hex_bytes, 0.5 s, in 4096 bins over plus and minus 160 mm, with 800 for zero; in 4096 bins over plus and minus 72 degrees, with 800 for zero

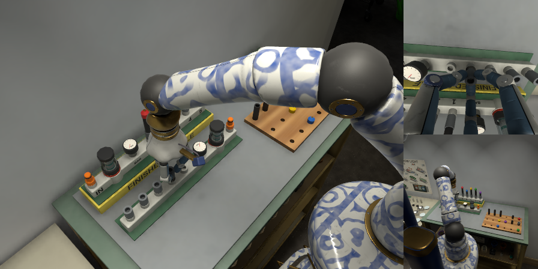R -82 678 448, -1 100 0, -93 -1 -37, 15, tips 0 -15 146, 13 8 146, -14 8 146. Base. Camera 770, -1 77 64, 100 1 0

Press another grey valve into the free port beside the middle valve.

8067FB91B800800800FF980083B7E07BC7D77BE8427E07C2800800800
